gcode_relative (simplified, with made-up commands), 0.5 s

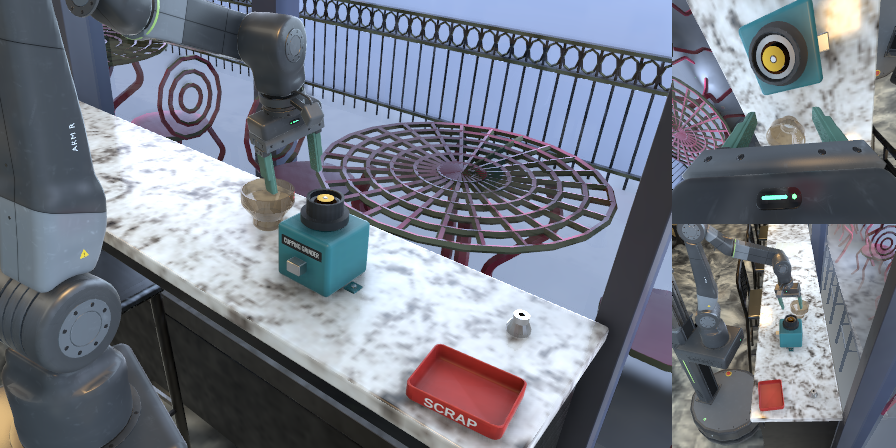R 465 105 158, 19 6 -98, -98 -7 -19, 80. Camera -8 -663 574, 52 70 -49, 82 -57 4

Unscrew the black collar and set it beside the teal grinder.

G91 G1 X10.9 Y-56.5 Z14.1 A-0.8 B9.4 C-48.5 S80.0
